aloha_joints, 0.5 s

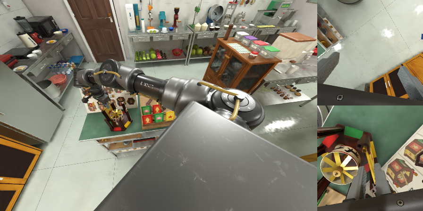R joints 87 -3 -134 30 -61 35 -147, 686 -173 153, 0 0 -100, 98 19 0, 16. L joints -30 140 37 99 -77 40 134, 484 410 498, 0 0 -100, 0 100 0, 110. Torso joints 913. Base. Head -49 51. Camera 100 -57 743, 41 -48 -78, -76 -65 0
[-0.531, 2.450, 0.650, 1.735, -1.336, 0.700, 2.334, 1.00, 1.519, -0.058, -2.345, 0.518, -1.071, 0.616, -2.574, 0.15, 0.913, 0.000, 0.000, 0.000, -0.863, 0.892]

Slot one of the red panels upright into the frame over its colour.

[-0.529, 2.450, 0.649, 1.734, -1.338, 0.701, 2.332, 1.00, 1.643, 0.314, -1.984, 1.220, -1.230, 0.208, -2.144, 0.27, 0.912, 0.000, 0.000, 0.000, -0.862, 0.891]
